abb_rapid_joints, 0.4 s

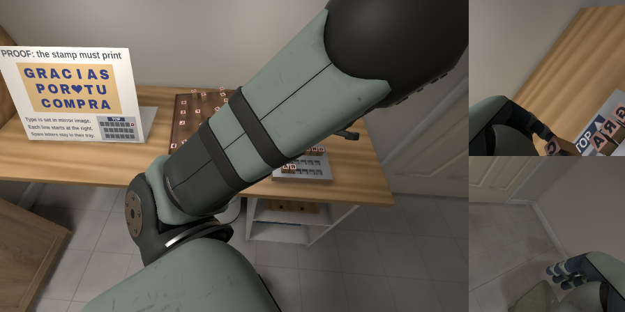R joints 170 65 38 136 82 1 -10, 398 -340 203, 0 0 -100, 94 -35 0, 81, tips 13 -10 103, 18 89 104, 3 90 105, -11 90 102. L joints 145 -16 -11 120 11 -4 53, 484 301 101, 0 0 -100, -61 -79 0, 5, tips 13 -27 104, 13 -52 105, 6 -38 53, -9 -35 47. Torso joints 718. Base. Head 58 54. Camera 91 60 581, 31 50 -81, 85 -53 0
T_ROB_R: MoveAbsJ [169.7,65.3,38.2,136.1,81.7,1.0,-10.3], vmax, fine, tool0;
T_ROB_R: g_MoveTo 80.6;
T_ROB_R: Set_thumb [12.5,-10.3,103.3];
T_ROB_R: Set_index [17.7,89.0,104.3];
T_ROB_R: Set_middle [3.3,89.6,105.3];
T_ROB_R: Set_ring [-10.5,89.9,102.2];
T_ROB_L: MoveAbsJ [145.0,-16.1,-11.2,120.2,10.6,-4.3,53.3], vmax, fine, tool0;
T_ROB_L: g_MoveTo 4.8;
T_ROB_L: Set_thumb [12.9,-27.4,103.9];
T_ROB_L: Set_index [12.9,-51.7,105.1];
T_ROB_L: Set_middle [5.8,-37.8,53.0];
T_ROB_L: Set_ring [-9.0,-35.4,46.6];
Set_torso [718.0];
Set_base [0.0,0.0,0.0];
Set_head [58.0,54.4];

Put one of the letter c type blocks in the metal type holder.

T_ROB_R: MoveAbsJ [169.8,65.4,38.3,136.0,81.8,0.9,-10.4], vmax, fine, tool0;
T_ROB_L: MoveAbsJ [144.0,-15.7,-8.6,118.7,13.9,-6.0,55.9], vmax, fine, tool0;
T_ROB_L: g_MoveTo 0.0;
T_ROB_L: Set_thumb [13.5,-40.1,99.6];
T_ROB_L: Set_index [15.0,-38.8,100.9];
T_ROB_L: Set_middle [5.8,-37.8,52.9];
T_ROB_L: Set_ring [-9.0,-35.5,46.5];
Set_torso [717.1];
Set_base [0.1,0.1,0.0];
Set_head [57.9,54.4];
